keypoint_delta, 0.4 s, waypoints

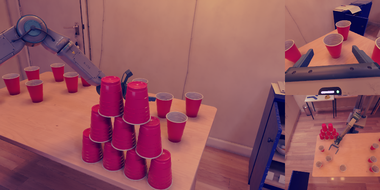R 32 464 1003, 79 34 51, 52 6 -85, 110. Base. Camera 620, 1 43 90, 100 -3 0

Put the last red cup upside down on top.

R596594556498506499502492501 B500500500
